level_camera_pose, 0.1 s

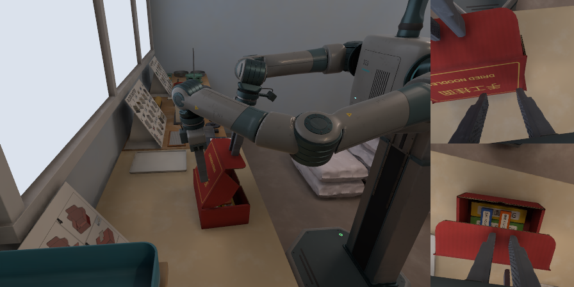R 70 416 786, -17 99 -3, 17 0 -98, 24. L -33 459 710, 14 99 5, 17 2 -98, 50. Base. Camera 644, 1 45 89, 100 -1 0
R518604447483599497517500402024 L492615428514599505517502402050 B500500500

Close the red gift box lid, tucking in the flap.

R517607447480598497518500402024 L494617439516599503517501401050
